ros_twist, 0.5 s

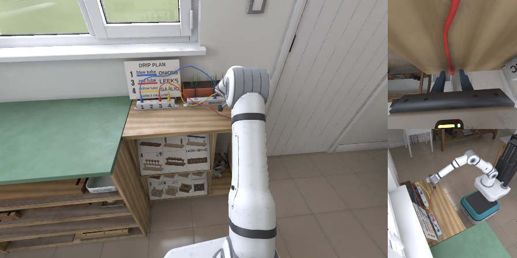R 666 -297 22, -6 -70 -71, 100 -8 -1, 33. Camera 6 134 566, 73 -14 -66, -19 -98 0

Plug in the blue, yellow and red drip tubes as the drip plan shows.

twist: {linear: {x: -0.002, y: -0.004, z: -0.015}, angular: {x: -0.01, y: 0.00, z: 0.02}}
gripper: {position: 0.000}
